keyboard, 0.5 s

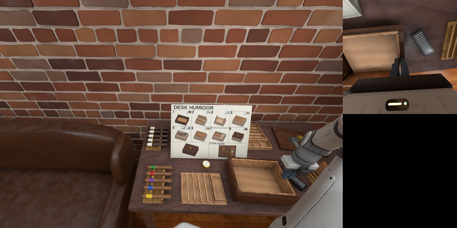R 509 620 320, 2 100 -1, 100 -2 -7, 5. Base. Camera 707, 0 64 77, 100 0 0

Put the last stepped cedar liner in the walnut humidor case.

> z15
